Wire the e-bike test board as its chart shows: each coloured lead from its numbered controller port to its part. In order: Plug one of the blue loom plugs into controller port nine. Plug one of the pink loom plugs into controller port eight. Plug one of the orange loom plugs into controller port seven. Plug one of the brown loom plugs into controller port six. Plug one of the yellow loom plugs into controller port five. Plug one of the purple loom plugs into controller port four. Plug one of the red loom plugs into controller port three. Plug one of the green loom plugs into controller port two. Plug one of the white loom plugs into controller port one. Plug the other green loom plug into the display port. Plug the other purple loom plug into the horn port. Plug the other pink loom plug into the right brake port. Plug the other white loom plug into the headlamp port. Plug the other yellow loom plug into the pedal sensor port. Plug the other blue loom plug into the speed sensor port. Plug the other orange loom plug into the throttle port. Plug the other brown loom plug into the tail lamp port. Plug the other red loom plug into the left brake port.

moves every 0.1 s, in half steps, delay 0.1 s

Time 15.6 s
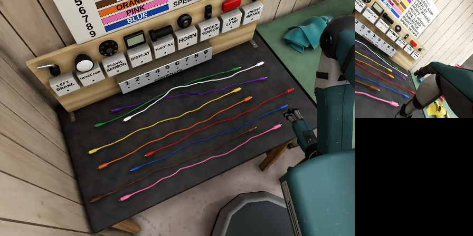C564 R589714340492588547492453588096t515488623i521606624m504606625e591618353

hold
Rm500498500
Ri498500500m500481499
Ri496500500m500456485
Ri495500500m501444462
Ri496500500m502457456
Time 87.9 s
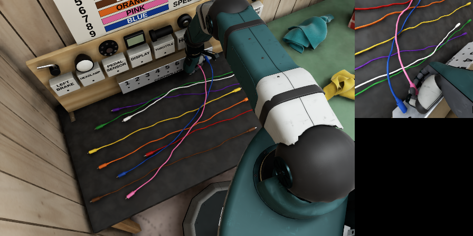C564 R517734426544574551434565462001t519535606i519557608m507546563e527607359

R502496498
R504498494502500500500
R505500488t500516492i504482486
Rt499511495i503486489m500500499
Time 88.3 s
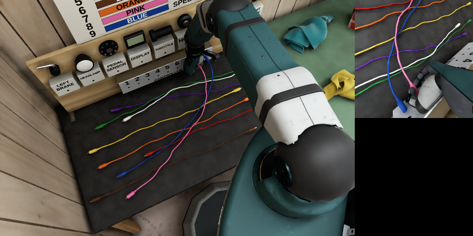C564 R518733425543574551434565463000t519535606i519556607m507546563e527606360

R502498496t498507498i502489492
Rt499506498
R500500500i500490492
Ri496491493m500500501
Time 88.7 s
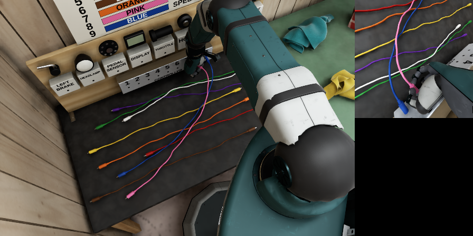C564 R518733424543574552434565463000t516535607i525555607m507546562e527604360

hold
Rt503508497
hold
hold
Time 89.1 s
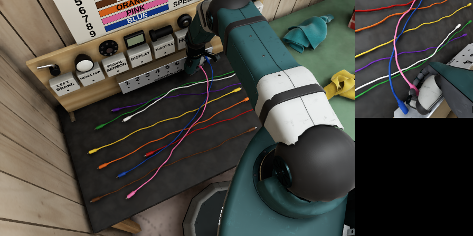C564 R518733424543574552434565463002t517534607i519556607m507546563e527605360

hold
R500500500500502500500
R502498500506510504500
R504498500513518507500
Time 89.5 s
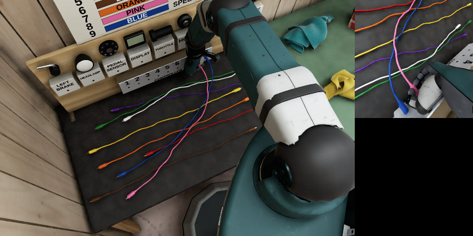C564 R518733424544574551433565463002t518533607i519556607m507546563e527605360

R504496500517522509500
R502498502515522511500
R500500506509514507500
R497504508
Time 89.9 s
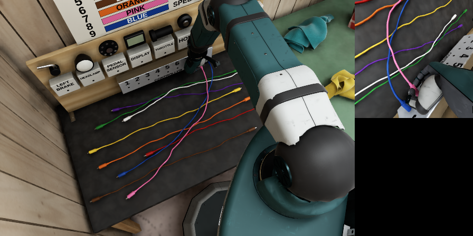C564 R519733424546572552425563480002t518533607i519556607m507546563e527602360

R497506508502500500500
R498508506
R498508504
R498506504500500500500t501509496i502491494
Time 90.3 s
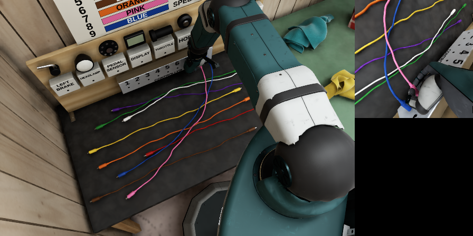C564 R518734426546571553424562483002t518533607i519556607m507546563e527603360

R496502504498498500500
R496498504496494498500
R494492504494492496500t499511495i501490494
R492490503492490495500t499514494i501489493
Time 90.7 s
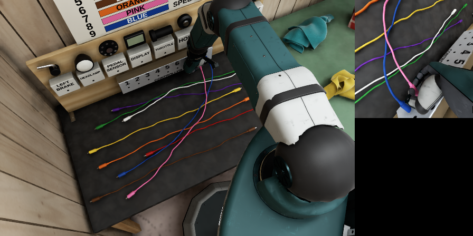C564 R518735426546572552425563481002t519533607i520555606m507546563e527605360

R492490503492490495500t499516492i501487491
Rt500518491i501486490
Rt500519490i501484489
Rt500520489i502483487
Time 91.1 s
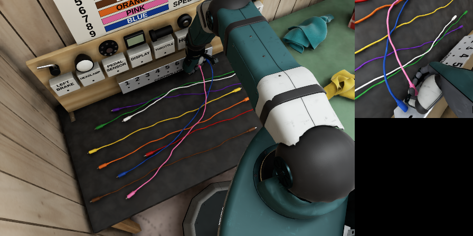C564 R517733426545573552428564474001t520534607i520555607m507546563e526604360

Rt500519489
hold
R500498504
R502498500
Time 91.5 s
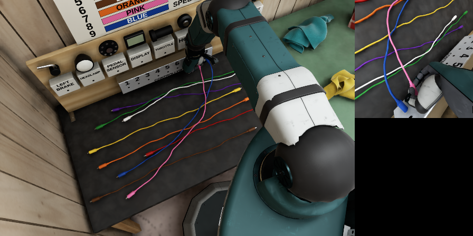C564 R517733426545573552428564474001t520535607i519556607m507546563e526605360

R502498494
R505498490
R505500488t499516492i503484489
Rt498511495i502488492m500500499
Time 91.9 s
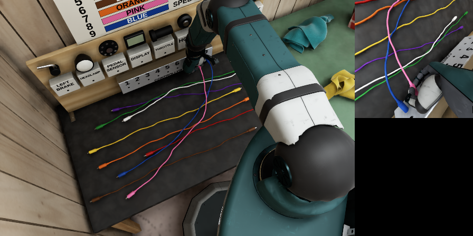C564 R517733425545573552428564474001t520535607i519556607m507546563e527603360

Rt498508497i501491494
hold
Ri502490493
hold
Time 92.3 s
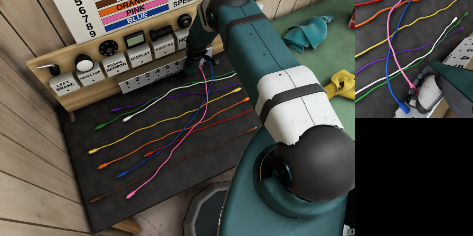C564 R518733424545572552428564474001t517535607i518556608m507546562e527603360

R503496492
R510486479
R517474465500502500500
R521470458t501509496m500499501
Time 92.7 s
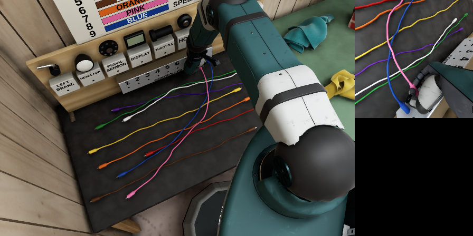C564 R519732422545572552428564474001t517535607i519556608m507546562e527600360

R526468454500506500500t501511494i503488491
R536464453502514504500t501513493i503486490
R544464453506522506500t502515492i504485489
R550472456507530509500t502517491i504483487
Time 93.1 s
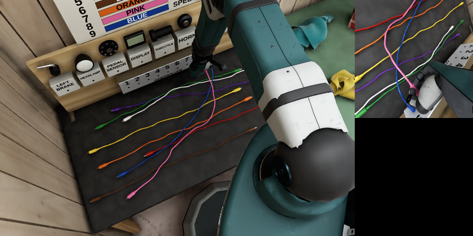C564 R524725413547572550426563478000t517535607i519556608m507545563e529588360

R553484460507534509500t502518490i504482486
R555494462507534511500
R555500464507534511500
R553504464507536511500
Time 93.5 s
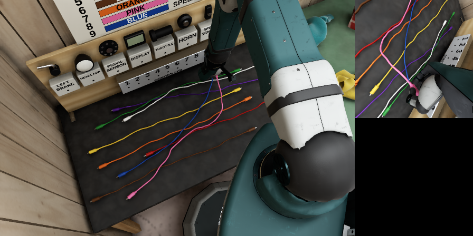C564 R535721404553573543419559499000t517535606i519556608m507545563e534580359

R553506464507536511500t502517491
R553506464509534511500t502515492i504484488
R551506466509534511500t502513494i503485490
R551504466509534511500t501509496i502489492m500501499
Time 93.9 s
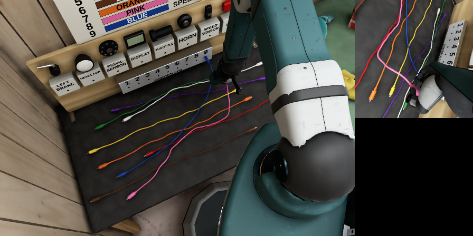C564 R545722396557575533418552523000t517535606i519556608m507545563e541579360

R551504466509534511500t501507497i502490493
R553506464509534511500
R553506464509534511500
R551504466509534511500
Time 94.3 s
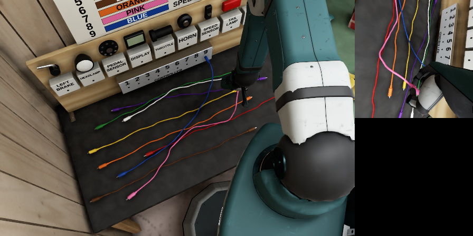C564 R555723388558578524422543547001t517534607i519556607m507546562e549580361

R549504468509534511500
R549504468509534511500
R551504466511536511500
R551504468511534511500
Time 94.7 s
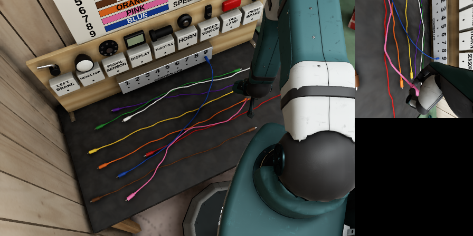C564 R565724381556582515434533567002t517534607i519556607m507546562e557582361

R549506466509534511500
R549504468511534511500
R549504468511534511500
R549504468511534509500
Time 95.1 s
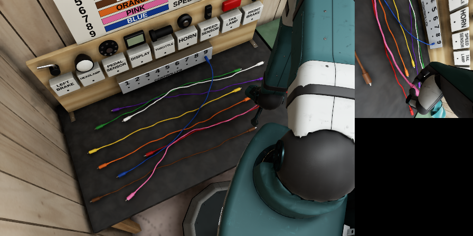C564 R574725375553585509448524582002t517534607i519556607m507546562e567585360

R549504468511534509500
R547504468513534509500
R547508468513534509500
R547514468513534509500
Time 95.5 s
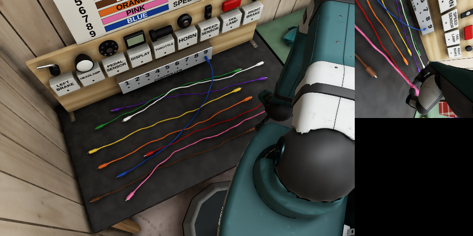C564 R584726367547588503472511595002t517534607i519556607m507546562e577589358

R545524469511532509500
R538546473509526507500
R528566480508520505500
R515574489t501509496m500499501
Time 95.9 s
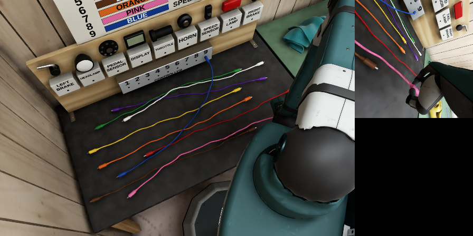C564 R592732361542591501493502600002t517534607i519556607m507546562e587597355

R504568496t502512495i503489492
R500550498t502514494i503487491
R500528500t501508496i502492495
R500512500t500501499i500498499m500501500
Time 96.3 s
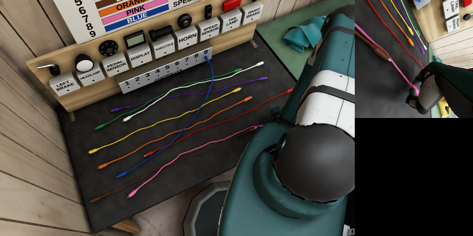C564 R594746359541591501498500600001t517535607i519556607m507545563e589611353

Rt500498500i500502500m500501499
Rt500496500i499504500
Rt500493501i499509500m500499501
Rt500492501i499509500m500499505
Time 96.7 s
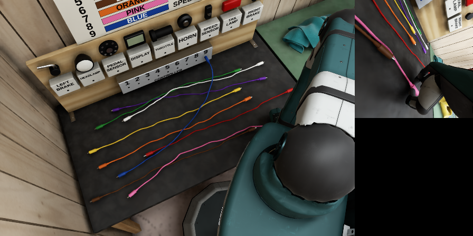C564 R594747359541591501498500600004t517533607i518558607m507546562e588613353

Rt500497500i499506500m500499506
Rm500500506
R500492500m499500506
R500474500m499500506
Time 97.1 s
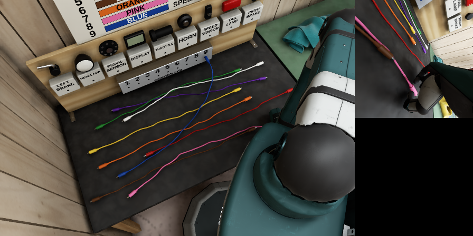C564 R594747359541591501498500600014t517527607i517566607m507544568e588613353

R500460500m500499505
R500458500m500500502
R500468500m500500501
R500484500
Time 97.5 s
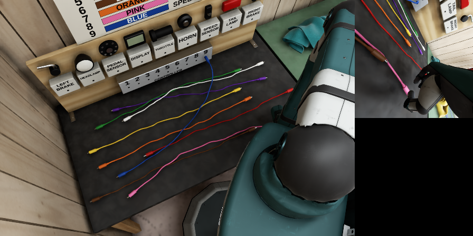C564 R594741360541591501498500600013t517527607i517567607m506544574e589606353

hold
hold
R501502488500498496500
R502504478501496492500
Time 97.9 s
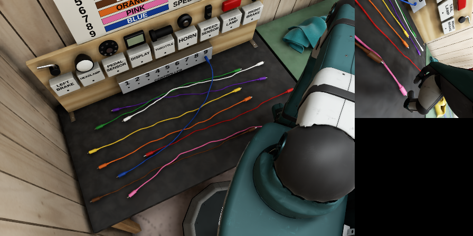C564 R594738359541591501497500600013t517527607i517567607m506544574e589604354

R502506478501496492500
R503504488
R502502494500498498500
hold
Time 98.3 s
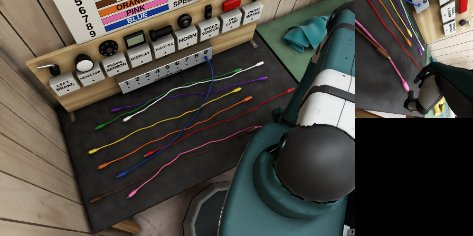C564 R595739356545589502495500600013t517527607i517567607m506544574e590607353

hold
R500500500500500500500
R500502502
R499516510500498500500
R497528518500496500500
R496534520
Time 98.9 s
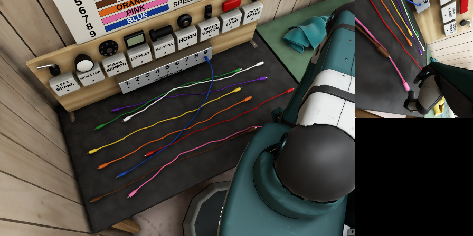C564 R595741357545589502494500600013t517527607i517567607m506544574e590609353

R497534514500498500500
R499528508
R498522502
R498512500
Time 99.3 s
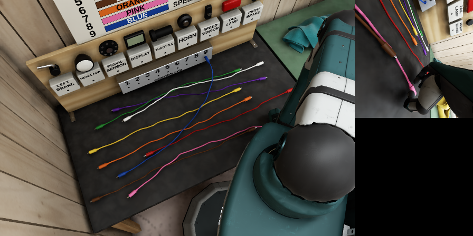C564 R594747360545589503493500600013t517527607i517567607m506544574e588614353

hold
Rt501505500i501496501
hold
hold
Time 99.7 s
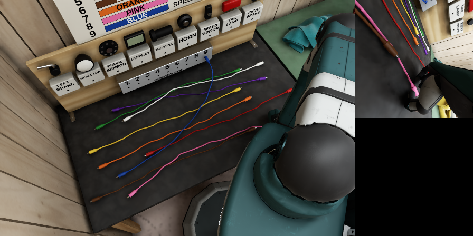C564 R594748360545589504493500600010t517529606i518566607m506544574e588615352

Ri500495500
hold
Rt500497500i500496500
R500504498t500496500i500496501
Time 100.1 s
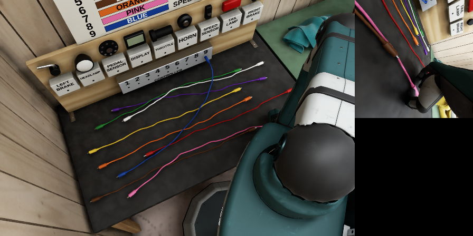C564 R594748360545589504493500600005t517533606i518561607m506544574e588615352

Ri500496501
Ri500496501
Ri500496501
Ri500496501
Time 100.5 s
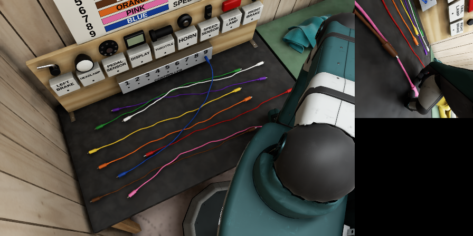C564 R594748360545589504493499600007t517529606i518558607m506544574e588615353

Ri500496501
Ri500496501
Ri500496500
Ri500496500
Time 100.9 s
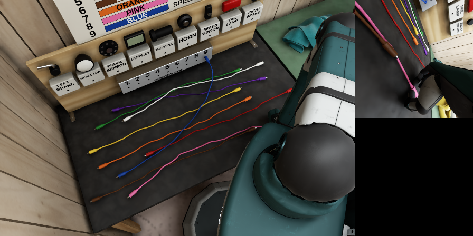C564 R594748360545589504493499600005t517529606i519555607m506544574e588615353

Rt501507498i501495497m500500499
Rt501515494i502489493m500500497
Rt502520490i503485489
R500504498m500500497
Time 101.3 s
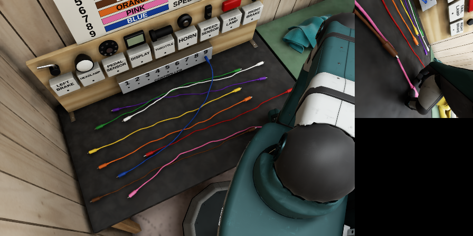C564 R594748360545589504493500600003t518531606i519554607m506544573e588615353

R500502498t502519489i503482488m500500497
R500496498t502518489m500500497
R500488498m500500497
R502476500t502516489m500500497
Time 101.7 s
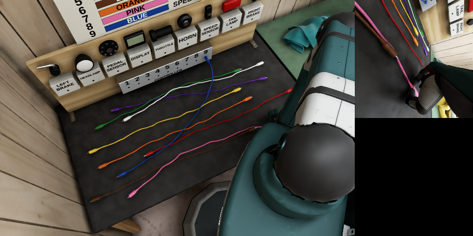C564 R594748360545589503493500600001t518533607i519555608m506544568e588615353

R502466500t501512492i503485490m500500497
R500470500t500508495i502489494m500500497
Rt500507495m500500497
hold
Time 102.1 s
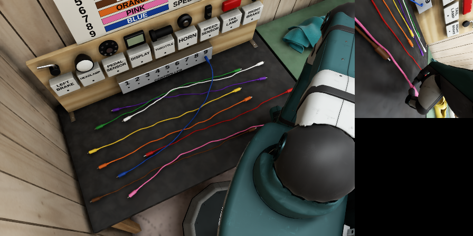C564 R594742360545589503493500600001t518533607i519555608m506544565e588610353

Rm500501498
hold
hold
hold
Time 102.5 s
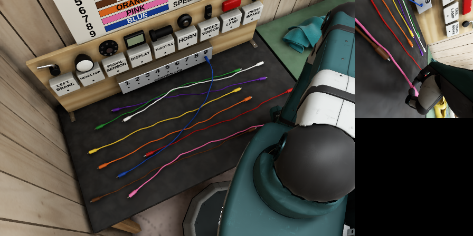C564 R594742360545589503493500600002t518533607i519555609m506545562e588609353

R487486509496490498500
R474472518490480495500
R464462527487472493500
R458460529487470491500
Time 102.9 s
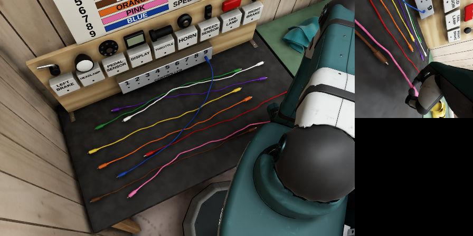C564 R591738362547588504484505599002t518533607i519555609m506545562e586605355

R455460531487468491500
R455464533487466491500
R453468532487466489500
R453472532487466489500
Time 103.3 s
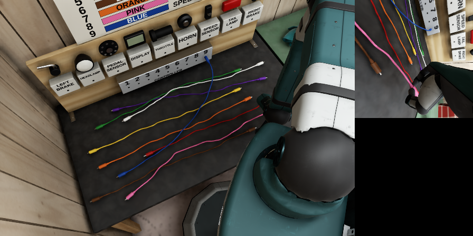C564 R582730369552585507462516591002t518533607i519555609m506545562e576594359

R453476532487466491500
R453480532487466491500
R451482532489466489500
R451486532489466489500
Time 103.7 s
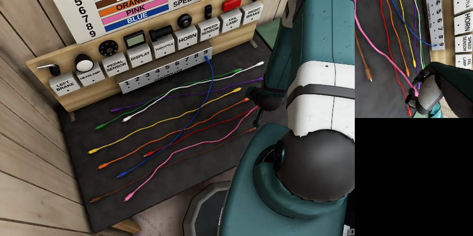C564 R573725376556582513442527577002t518533607i519555609m506545562e566586361

R451490532489466489500
R451492534489466489500
R449494534489466491500
R449496534489468489500t499508495i502488493
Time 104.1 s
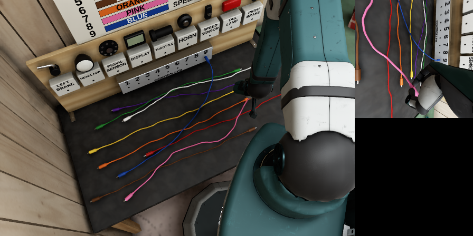C564 R565723382558579520430537561002t518533607i519555609m506545562e557581361

R449496532489466489500t499507495i502489493
R449496534489466489500t499509494i502487492
R449496534489466489500t501510493i501486490
R449496534491466489500t502512493i501484489
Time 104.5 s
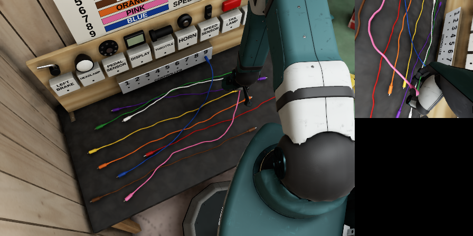C564 R554722390558576529420548536001t516534606i521555609m506545562e548579361

R449496534491466489500t502511494i502484489
R447496536491466489500t502512493i503484488
R447496536489466489500t503514492i504482487
R447498536489466489500t503516490i504481485
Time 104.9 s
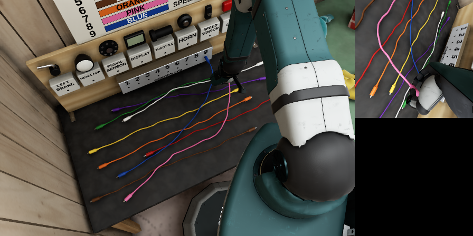C564 R543722398556574538418556511001t516534606i519555609m506545562e541579360

R447498536491466489500i505480485
R447498536491466491500
R447502536491466491500
R447508538491466491500
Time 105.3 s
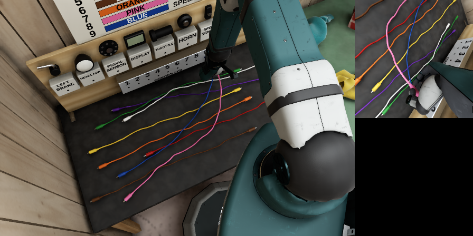C564 R533721406551573546423562487001t517534606i519554609m506545562e534581360

R448520544493470493500
R450532548493476493500
R462538547496484496500
R473538540498492500500
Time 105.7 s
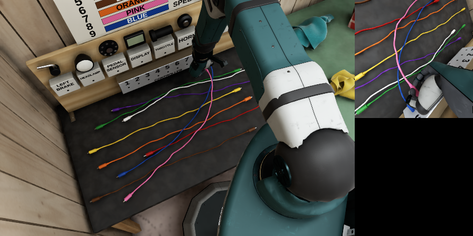C564 R522726416545573551431565469001t517534607i519554609m506545562e528589360

R481532531
R486524521
R493514511t502515491i505482486
Rt501511494i503485489
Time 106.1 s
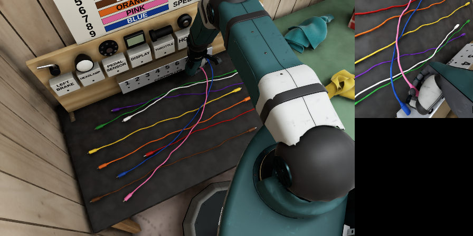C564 R519732422544573552431565467001t517534607i519554609m506545562e527600360

Rt501506496i503488492m500501499
Ri503489492
Ri502489492
Rm500500501
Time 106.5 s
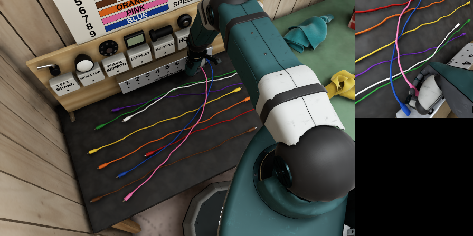C564 R519733422544573552431565467001t518534607i519554609m506546562e527601360

R500500500500500500500
hold
hold
hold
